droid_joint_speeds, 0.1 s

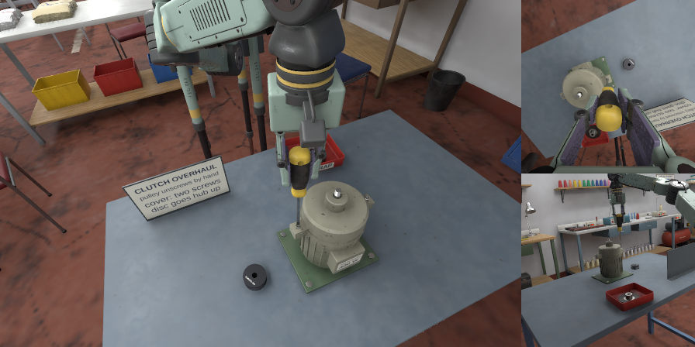R joints 31 118 -86 55 -68 109 47, 825 0 333, 0 0 -100, -31 -95 0, 31. Torso joints 616. Base. Camera 1074 -124 628, -66 16 -74, 32 95 -8

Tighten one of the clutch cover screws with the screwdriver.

[-0.02, -0.09, 0.16, -0.03, -0.17, 0.08, -2.09, 0.82, 0.000, 0.000, 0.000, 0.00]
